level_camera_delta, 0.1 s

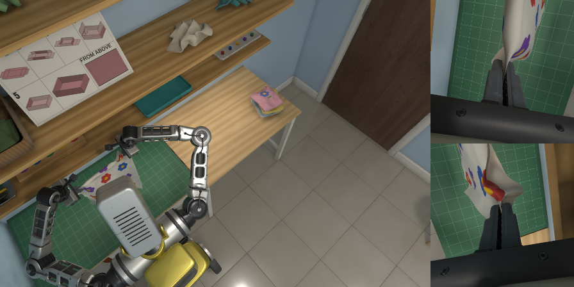R -458 1123 608, -42 91 8, -61 -35 71, 2. L -652 1166 443, 5 88 46, 61 34 -72, 3. Base. Camera 2303, -2 86 50, 100 3 0

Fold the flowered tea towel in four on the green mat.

R500500500500500500498 L500500500500500500497 B500500500
